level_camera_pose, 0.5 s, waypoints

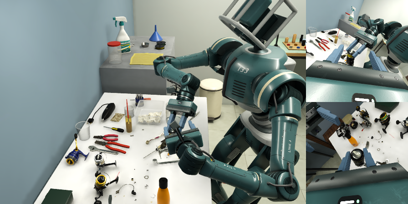R 65 625 887, -36 65 -67, -77 19 60, 37. L 75 559 812, -10 13 99, 97 -19 13, 78. Base. Camera 1609, -1 49 87, 100 2 0
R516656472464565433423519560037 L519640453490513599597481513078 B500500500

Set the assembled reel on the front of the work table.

R530676456507554416403522506001 L524633440490513599597481512078
